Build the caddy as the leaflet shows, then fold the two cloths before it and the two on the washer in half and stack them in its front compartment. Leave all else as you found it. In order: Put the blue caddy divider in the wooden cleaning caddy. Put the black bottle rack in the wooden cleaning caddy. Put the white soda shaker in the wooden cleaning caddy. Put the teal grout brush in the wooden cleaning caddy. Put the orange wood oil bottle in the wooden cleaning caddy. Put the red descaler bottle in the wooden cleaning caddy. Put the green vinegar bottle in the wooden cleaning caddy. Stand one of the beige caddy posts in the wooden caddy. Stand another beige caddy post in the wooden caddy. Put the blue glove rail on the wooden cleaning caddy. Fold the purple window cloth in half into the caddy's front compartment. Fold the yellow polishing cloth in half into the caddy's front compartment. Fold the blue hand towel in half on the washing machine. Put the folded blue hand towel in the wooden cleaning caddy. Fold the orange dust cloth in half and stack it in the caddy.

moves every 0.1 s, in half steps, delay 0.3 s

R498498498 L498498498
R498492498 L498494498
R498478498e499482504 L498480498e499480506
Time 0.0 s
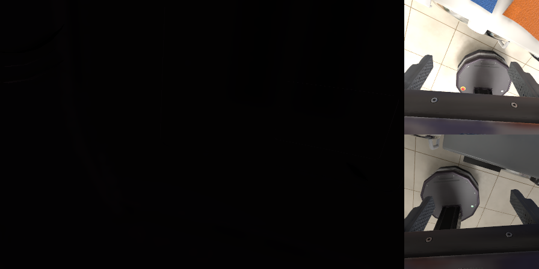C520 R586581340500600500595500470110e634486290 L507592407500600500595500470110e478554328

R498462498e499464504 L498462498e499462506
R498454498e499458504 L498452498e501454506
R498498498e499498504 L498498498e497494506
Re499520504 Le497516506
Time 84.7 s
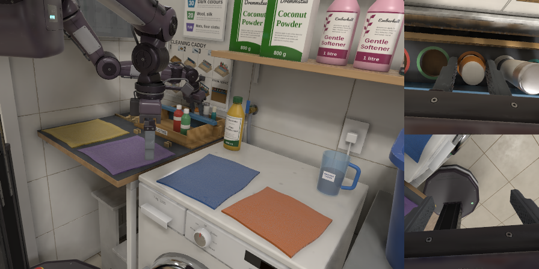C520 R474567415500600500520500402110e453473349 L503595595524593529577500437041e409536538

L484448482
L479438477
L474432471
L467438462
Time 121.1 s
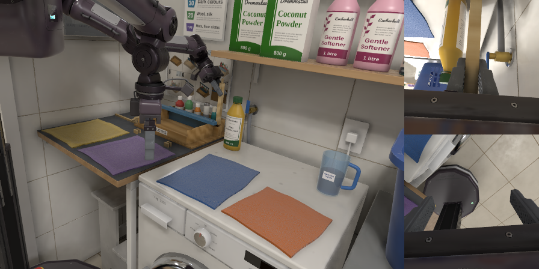C520 R474567415500600500520500402110e453473349 L529561561555571455563500578017e441508522

hold
L496498501
L494498503500500502500
L494500503
hold
L496500499
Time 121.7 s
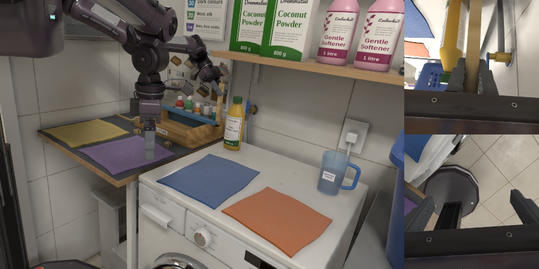C520 R474567415500600500520500402110e453473349 L528561561555571455563500578017e441509522

L496502499
L496504499
L496504501
L496506501
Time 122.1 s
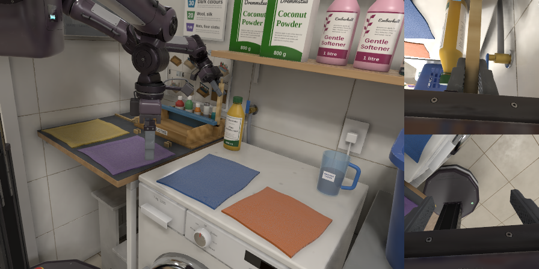C520 R474567415500600500520500402110e453473349 L528562562554571455563500578017e441508522

L496508501
L496508499
L496508499
L496510499
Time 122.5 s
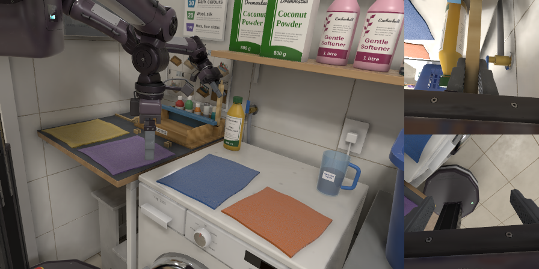C520 R474567415500600500520500402110e453473349 L528563562554571455563500578017e441509523

L496510501
L496508501
L496508501
L496508499
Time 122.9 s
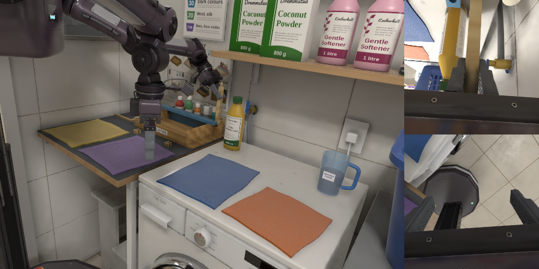C520 R474567415500600500520500402110e453473349 L528566562554571455563500578017e440509523

L496508499
L496510499
L496510501
L496508501
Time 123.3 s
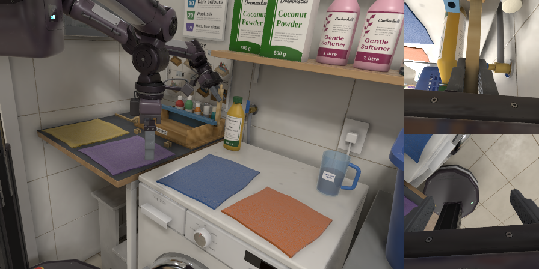C520 R474567415500600500520500402110e453473349 L528568562554571455563500578017e440509524

L496508499
L496508499
L496508499
L496508499
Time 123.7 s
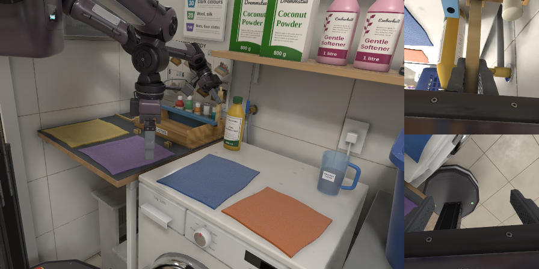C520 R474567415500600500520500402110e453473349 L528571562554571455563500578017e440509524

L496508499
L496508499
L496508501
L494510501
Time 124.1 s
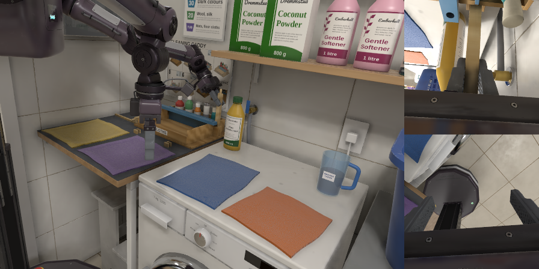C520 R474567415500600500520500402110e453473349 L528573562554571455563500578017e440509525

L496508499
L496508499
hold
hold
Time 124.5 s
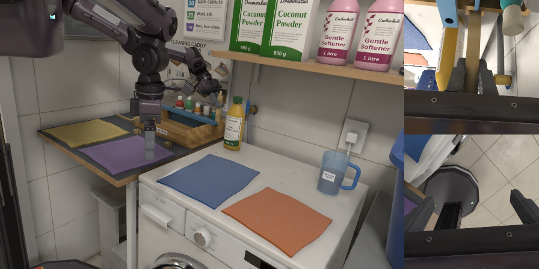C520 R474567415500600500520500402110e453473349 L528575562555571455563500578017e439509526

L496504499
L496500499500500500516
L496498499
hold
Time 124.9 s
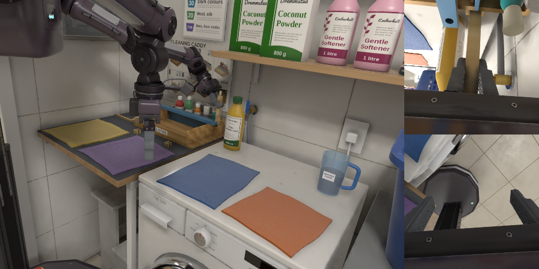C520 R474567414500600500520500402110e453473349 L528575562555571455563500578017e439509527

hold
hold
hold
hold
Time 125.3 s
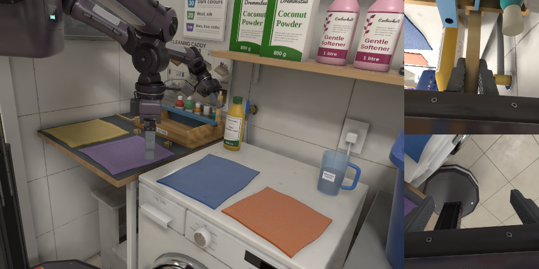C520 R474567415500600500520500402110e453473349 L528575562554571455563500578031e439510526

hold
hold
hold
hold
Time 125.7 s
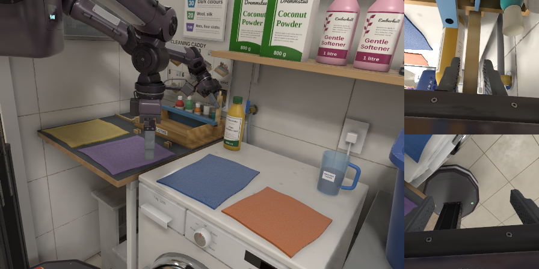C520 R474567415500600500520500402110e453473349 L528575562555571455563500578033e439510526

hold
hold
L489488506
L479478513
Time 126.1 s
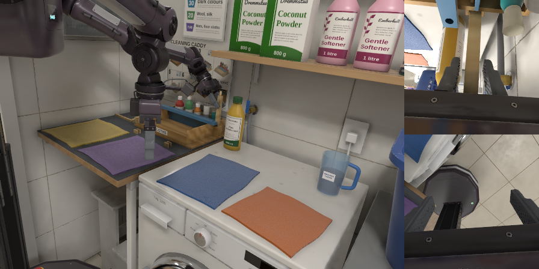C520 R474567415500600500520500402110e453473349 L528575562555571455563500578033e439510526

L470466518
L462460521502504500500
L450466519508512497500
L443476513513520492500
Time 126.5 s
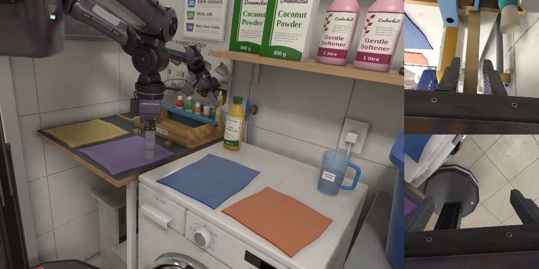C520 R474567415500600500520500402110e453473349 L526572564555571455563500578033e439511524

L442486508515526490500
L444492505517528490500
L446494503517528492500
L448494503517526492500
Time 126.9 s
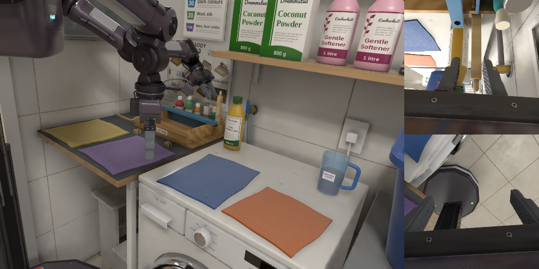C520 R474567415500600500520500402110e453473349 L517566567553572455569494572033e436516522

L448494503517526490500
L448494503517526492500
L447496511522522495500
L448500519526518501500
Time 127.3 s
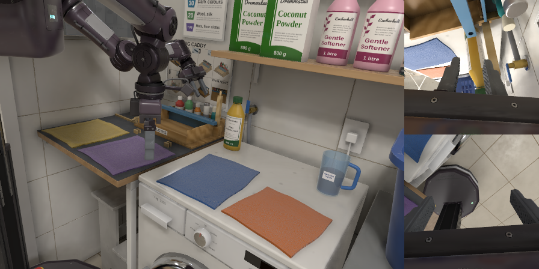C520 R474567415500600500520500402110e453473349 L504565569548575455583478552033e429526520

L454502522529512504500
L459504528531506506500
L461504529531504508500
L461504529531502508500
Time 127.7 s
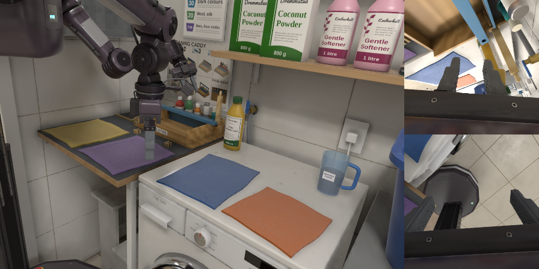C520 R474567415500600500520500402110e453473349 L494564571544580460589469535033e423532519

L461502529533502508500
L463502529531502508500
L464502531531502508500
L461502529531502508500
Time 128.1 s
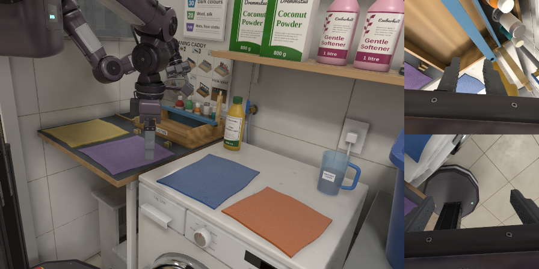C520 R474567415500600500520500402110e453473349 L485565578538590479591467523033e414538520

L461502529531502508500
L462500531533502508500
L462500531533502508500
L461500529531502508500
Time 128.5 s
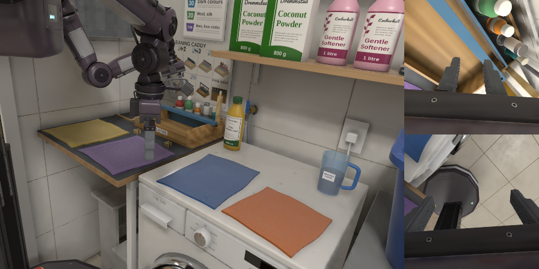C520 R474567415500600500520500402110e453473349 L477566584532595502594468514033e403544523

L461498529531502508500
L462498531533502508500
L462498531531504508500
L461500527531504508500
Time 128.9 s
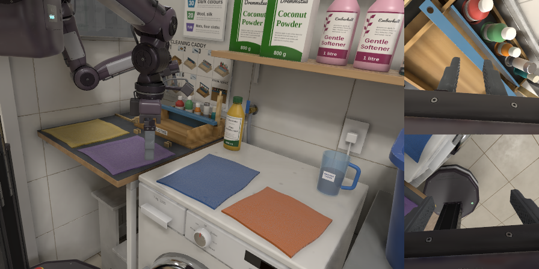C520 R474567415500600500520500402110e453473349 L469566591526593525596472504033e389547528

L456512522529510508500
L449528515527516507500
L444542505521522505500
L441552498517528506500
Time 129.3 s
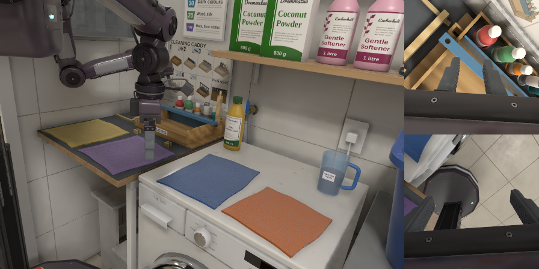C520 R474567415500600500520500402110e453473349 L460566598521584549598479494033e369545536

L441558494515530506500
L443560493513530506500e455500417
L443560493511530507500e455492435
L443562493511530505500e451486452
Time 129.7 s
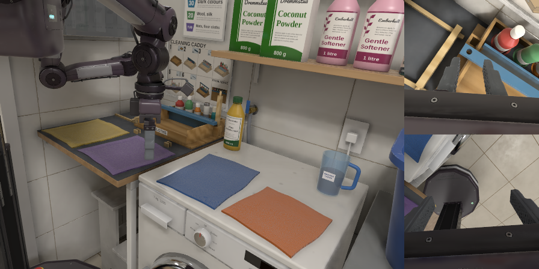C520 R474567415500600500520500402110e453473349 L449575600527578557596485476033e359547524

L443562493513530504500
L445560495513530504500
L465560507509524505500
L486562518506514503500
